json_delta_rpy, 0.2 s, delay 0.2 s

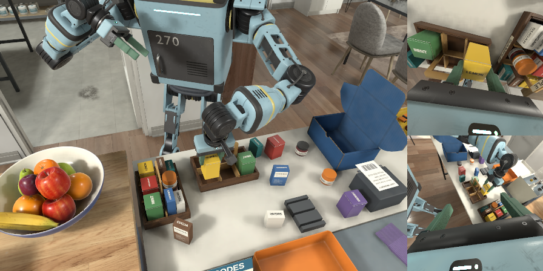R 351 -43 394, 8 81 -58, 91 18 38, 110. L 483 221 130, -20 -12 -97, 51 -86 0, 49. Base. Camera 1069 342 786, -71 -18 -68, -25 97 1

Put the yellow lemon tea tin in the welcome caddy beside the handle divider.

{"left": {"position": {"x": -6.4, "y": -3.4, "z": -15.6}, "rotation": {"roll": 0.7, "pitch": -0.5, "yaw": -0.1}, "grip": 0.36}}
